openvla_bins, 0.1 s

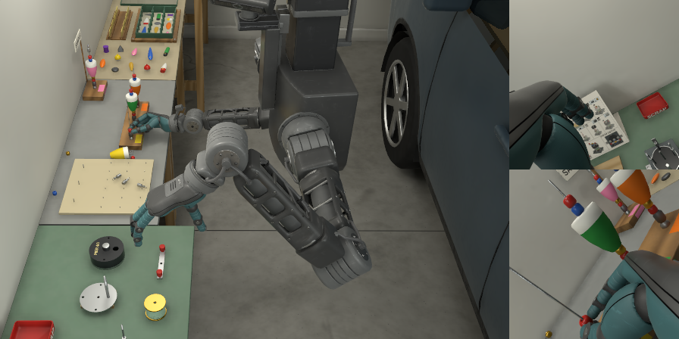R -435 -143 2187, -83 48 -30, -53 -50 68, 1, tips 15 36 124, 16 60 126, 7 44 65, -10 43 58. L -159 112 1149, -4 76 65, 99 -7 14, 96, tips 15 12 123, 21 -106 124, 4 -106 125, -13 -107 122. Base. Camera 1389, 4 -76 -65

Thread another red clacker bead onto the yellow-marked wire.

128 128 128 128 128 128 19 128 126 128 128 130 129 128 128 128 128 128 128 128 128 128 128 128 128 255 128 128 128 128 128 128 128 128 128 128 128 128 128 128 128
